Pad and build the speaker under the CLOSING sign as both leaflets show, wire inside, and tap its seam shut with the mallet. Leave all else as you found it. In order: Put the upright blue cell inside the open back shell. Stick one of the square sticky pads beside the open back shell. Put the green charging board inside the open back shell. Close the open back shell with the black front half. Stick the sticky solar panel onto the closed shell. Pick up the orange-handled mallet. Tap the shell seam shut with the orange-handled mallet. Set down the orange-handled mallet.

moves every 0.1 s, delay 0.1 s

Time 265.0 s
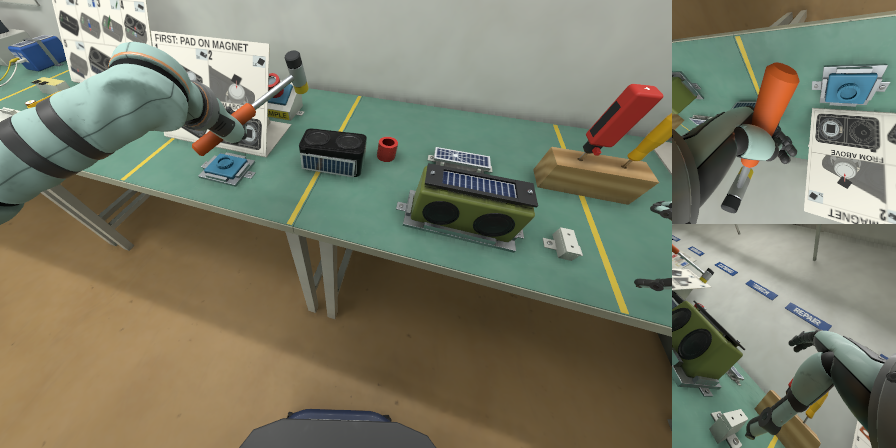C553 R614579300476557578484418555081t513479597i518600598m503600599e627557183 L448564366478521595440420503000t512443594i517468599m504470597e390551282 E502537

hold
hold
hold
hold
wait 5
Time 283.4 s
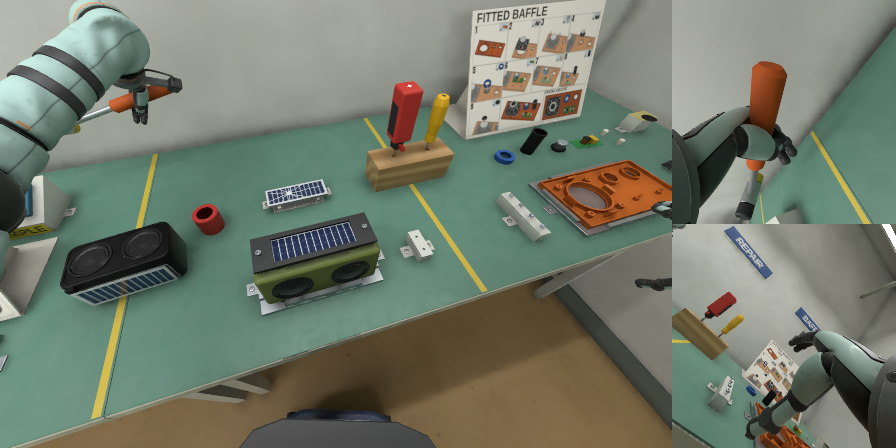C553 R614579300476557578484418555081t513479597i518600598m503600599e627557182 L394576379465592484542500409000t512444594i517468599m504471596e404545292 E502537

L505531503
L502526500
L501520499
L499512498
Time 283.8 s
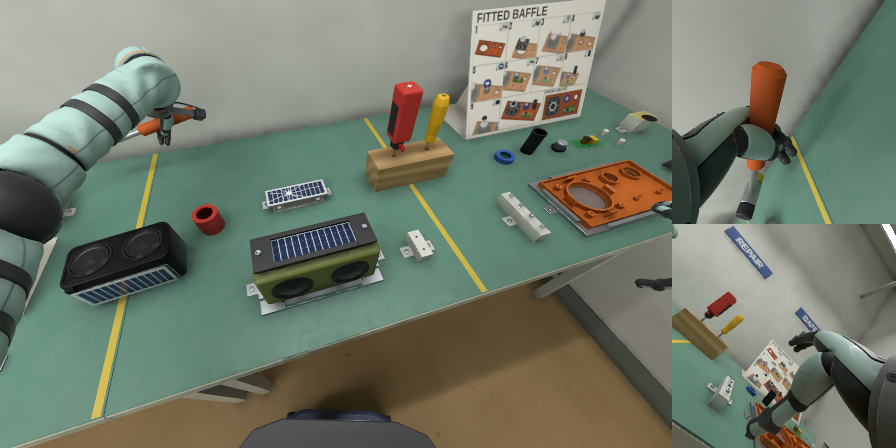C553 R614579300476557578484418555081t513479597i518600598m503600599e627557182 L396590382465592484542500409000t512444594i517468599m504471596e408551294 E502537

L500505498
L500500498
L500498498
hold
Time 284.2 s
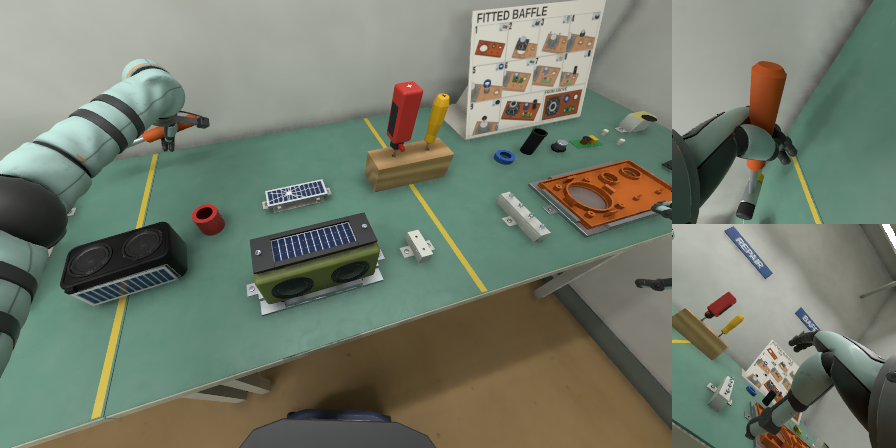C553 R614579300476557578484418555081t513479597i518600598m503600599e627557182 L396593382465592484542500409000t512444594i517468599m504471596e407553294 E502537

hold
hold
hold
L501498498
hold
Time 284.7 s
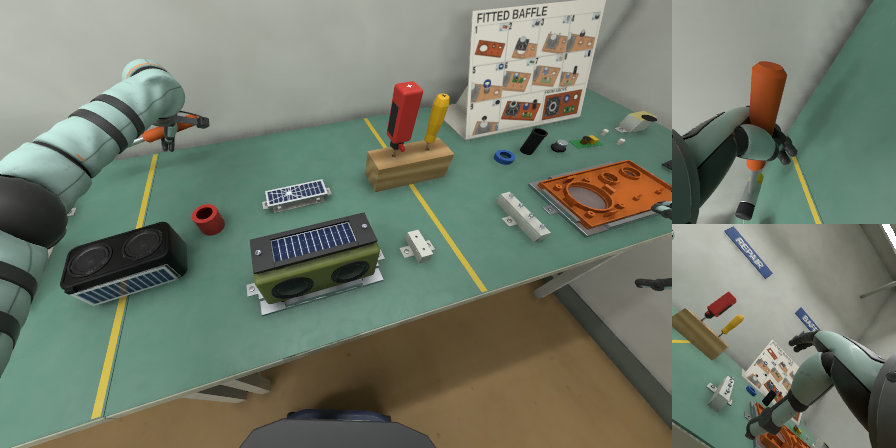C553 R614579300476557578484418555081t513479597i518600598m503600599e627557183 L396593382465592484542500409000t512444594i517468599m504471596e407553294 E502537

hold
hold
L500502499
L500507499
L500511498
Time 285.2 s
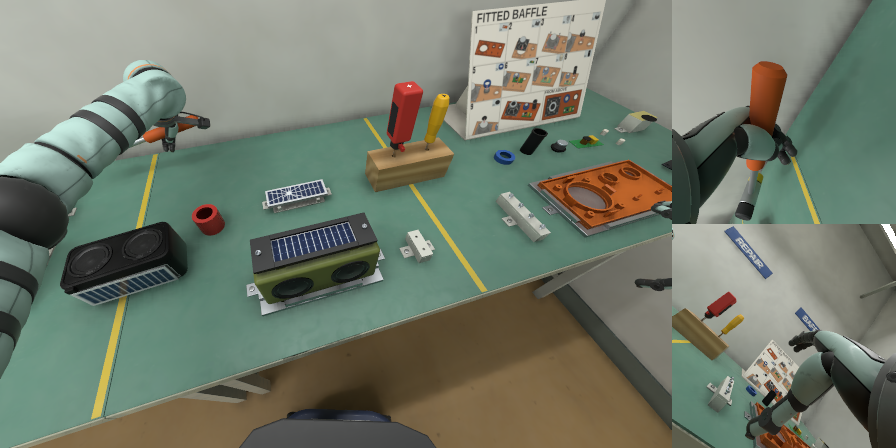C553 R614579300476557578484418555081t513479597i518600598m503600599e627557183 L396594382465592484542500409000t512444594i517468599m504471596e408554294 E502537

L499513498
L500513499
L500512499
L500509498500500502500
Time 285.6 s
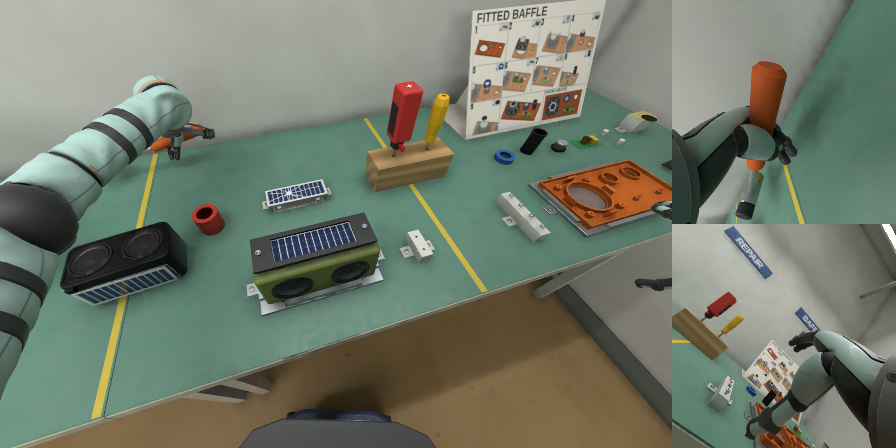C553 R614579300476557578484418555081t513479597i518600598m503600599e627557183 L396601382465592484542500409000t512444594i517468599m504471596e409557294 E502537

L500507498500500501500t507492495i499510493m500503498
L500504498t502497499i500504498m500501500
L500502498t500501500i500499500m500499500
Lt500502500i500499500m500499500
